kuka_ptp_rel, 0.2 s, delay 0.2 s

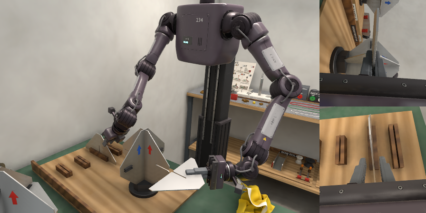R joints 37 -1 -60 45 4 -94 -56, 543 -124 112, 9 -64 -76, -99 -14 0, 26. L joints -8 43 -29 65 9 53 -51, 478 318 149, 83 -56 -1, 1 0 100, 3. Torso joints 940. Base. Camera 1026 764 634, -63 -70 -33, -75 66 2

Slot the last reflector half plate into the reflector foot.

R: PTP_REL {A1 -0.15, A2 0.13, A3 0.28, A4 -3.55, A5 -0.30, A6 3.77, A7 0.16}
L: PTP_REL {A1 -0.01, A2 0.07, A3 0.02, A4 0.20, A5 -0.01, A6 -0.17, A7 0.02}
L: GRIP(0.0)
